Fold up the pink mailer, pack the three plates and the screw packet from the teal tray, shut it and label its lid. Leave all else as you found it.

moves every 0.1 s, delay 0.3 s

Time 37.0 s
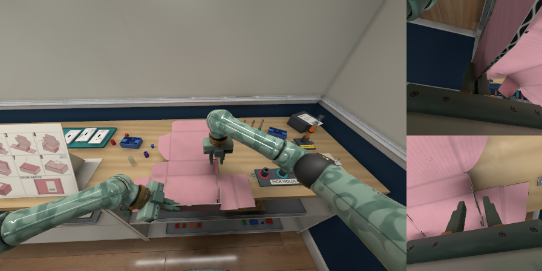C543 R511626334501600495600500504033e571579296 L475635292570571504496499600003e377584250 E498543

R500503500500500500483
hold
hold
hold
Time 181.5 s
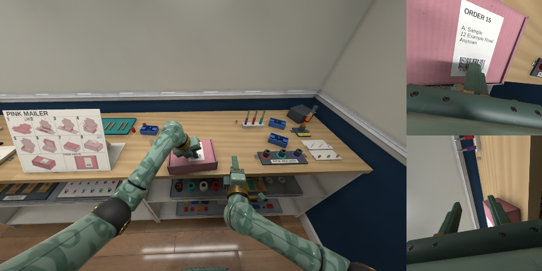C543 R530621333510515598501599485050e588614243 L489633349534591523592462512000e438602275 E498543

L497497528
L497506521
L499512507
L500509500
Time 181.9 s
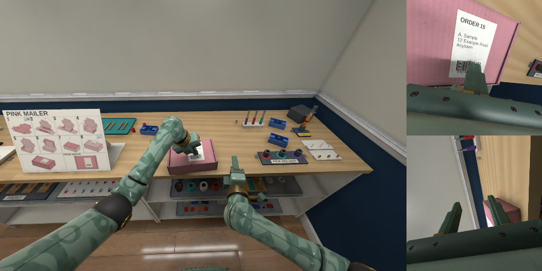C543 R530621333510515598501599485050e588614243 L489629351534591523592462512000e439599278 E498543

L498500498501500500510
L492484491504499499509
L484470482507498498512
L476465471510497496500
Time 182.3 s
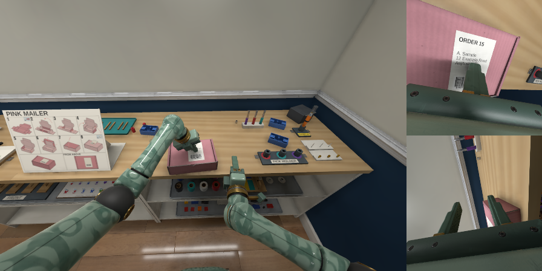C543 R530621333510515598501599485050e588614243 L488632358534591523592462512000e440596281 E498543

L470469464513496495520
L467472462514496495500
L466472461515496495515e469521455
L467472461515496494500e471517452
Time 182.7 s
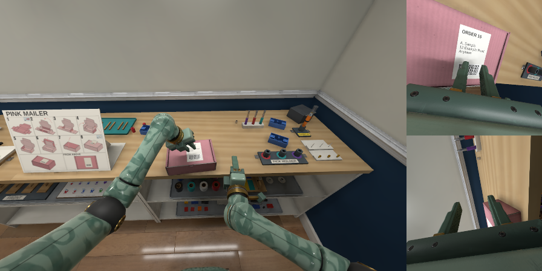C543 R530621333510515598501599485050e588614243 L482622351536587533590458511022e432603274 E498543

L469473463513496495500e473511455
L481483477508498497500
L494494492
hold
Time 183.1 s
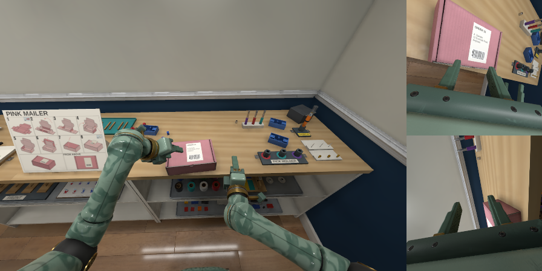C543 R530621333510515598501599485050e588614243 L467609334540574554586449506050e418612254 E498543

hold
hold
hold
hold
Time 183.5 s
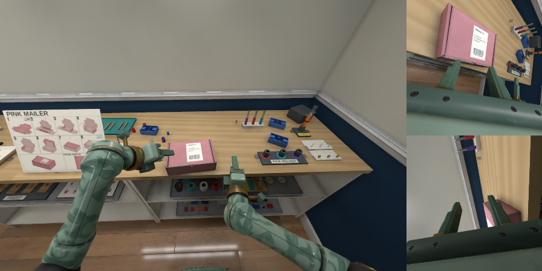C543 R530622333510515598501599485050e588614243 L463605328541569560584447504050e414614247 E498543

hold
hold
hold
hold
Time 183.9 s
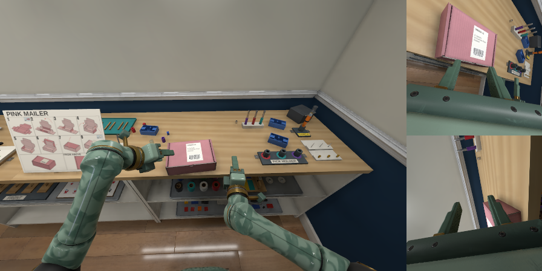C543 R530621333510515598501599485050e588614243 L463605328541569559584447504050e414614247 E498543

hold
hold
hold
hold
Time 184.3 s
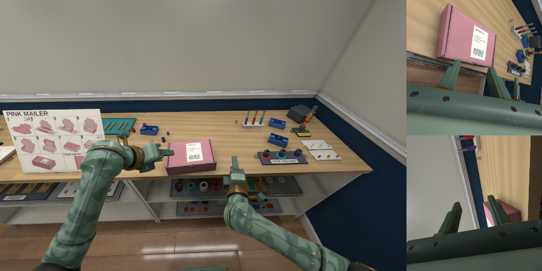C543 R530621333510515598501599485050e588614243 L463605328541569559584447504050e414614247 E498543

hold
hold
hold
hold
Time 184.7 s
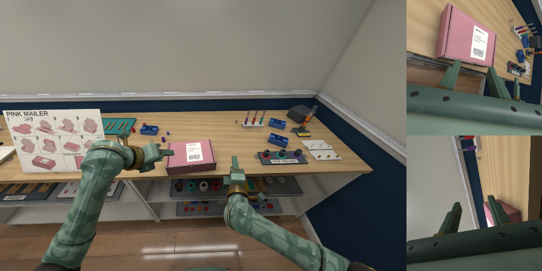C543 R530621333510515598501599485050e588614243 L463605328541569559585447504050e414614247 E498543

done
